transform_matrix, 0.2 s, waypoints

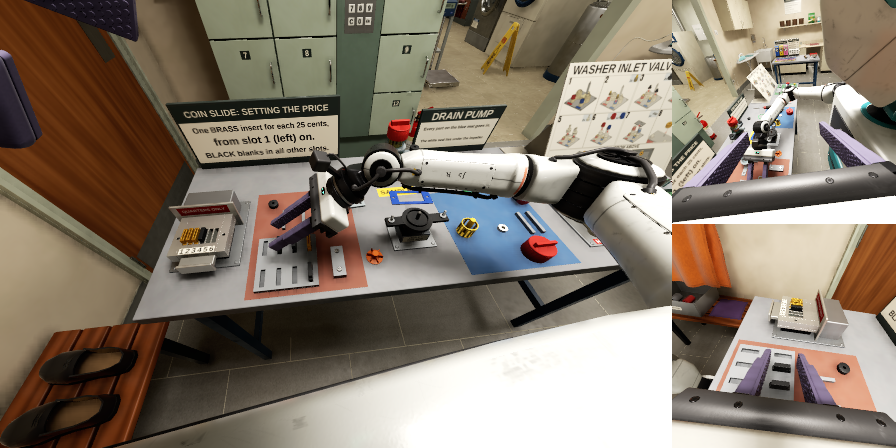R 447 44 61, 8 78 -63, 99 -11 0, 48. L 295 73 426, 7 -89 -45, -100 -9 2, 128. Base. Head -13 52. Camera 144 -17 451, 61 -14 -78, -22 -98 0
right matrix: 0.068 0.994 0.080 0.447 0.621 -0.105 0.776 0.044 0.781 -0.003 -0.625 0.061; gripper: 0.048
left matrix: 0.065 -0.995 0.073 0.295 -0.445 -0.095 -0.891 0.073 0.893 0.025 -0.449 0.426; gripper: 0.128
base: 0.000 0.000 0.000
head: -0.221 0.900

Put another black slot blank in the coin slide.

right matrix: 0.068 0.994 0.080 0.447 0.622 -0.105 0.776 0.044 0.780 -0.003 -0.625 0.052
